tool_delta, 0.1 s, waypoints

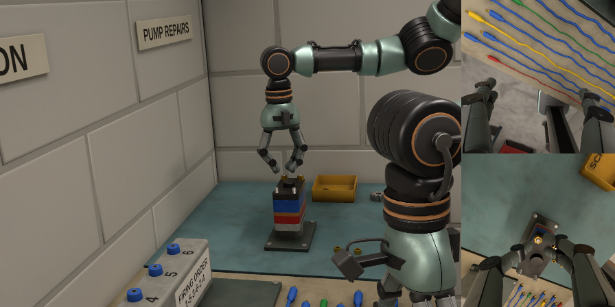R 91 364 1209, 1 100 0, 97 -1 25, 17, tips 0 -17 145, 12 16 147, -12 16 146. L 158 358 486, 0 100 0, -18 0 98, 126, tips 0 75 145, 12 -74 147, -12 -74 147. Base. Camera 521, -2 26 97, 100 8 0

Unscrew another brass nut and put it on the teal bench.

R501500510500501498501t500500500i500500500m500500500 L500500500500500500500 B499500500
